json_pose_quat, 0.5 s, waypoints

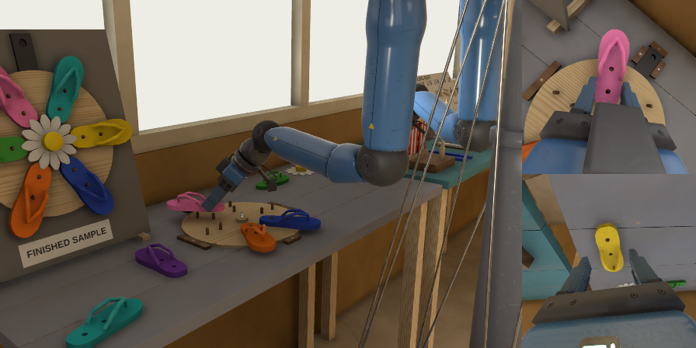R 372 -369 67, 34 6 -94, -18 98 0, 69. L 521 256 56, 56 32 -77, 50 -87 0, 46. Base. Camera -380 1078 461, 64 -72 -27, -75 -67 -1
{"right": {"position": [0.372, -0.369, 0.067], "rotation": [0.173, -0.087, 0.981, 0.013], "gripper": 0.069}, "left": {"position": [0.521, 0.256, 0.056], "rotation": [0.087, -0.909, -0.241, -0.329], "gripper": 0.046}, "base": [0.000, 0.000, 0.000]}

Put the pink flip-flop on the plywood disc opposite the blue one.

{"left": {"position": [0.521, 0.256, 0.043], "rotation": [0.088, -0.908, -0.245, -0.328], "gripper": 0.042}}
